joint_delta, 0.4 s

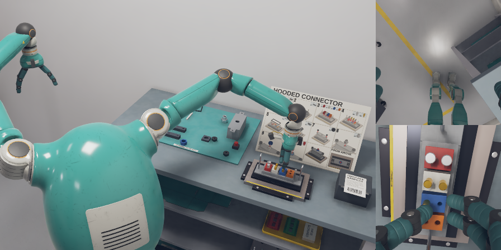R joints 152 100 70 77 64 77 72, -146 -704 92, 0 1 -100, 75 -66 -1, 15, tips 0 -15 144, 12 17 146, -12 17 147. L joints 129 45 -74 64 -72 108 -39, 553 99 273, 0 0 -100, 0 -100 0, 126, tips 0 75 145, 12 -74 147, -12 -74 147. Torso joints 435. Base. Camera -999 208 1031, 73 -40 -55, -46 -89 4

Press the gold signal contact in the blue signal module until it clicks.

R499500497500504506498507t500493503i500500500m500500500 L501500500500500500501500
